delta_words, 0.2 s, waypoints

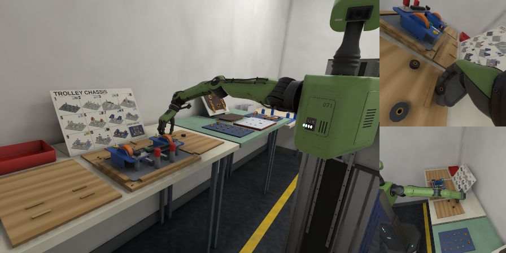R -111 354 1142, 0 100 0, -70 0 -72, 38, tips 15 20 124, 24 73 125, 6 73 125, -10 40 66. Base. Camera 383, 2 26 97, 100 -6 0

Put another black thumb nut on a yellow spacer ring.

R down 5 tipaway 0 open 1t499499500i500499500r500500500 B500500500
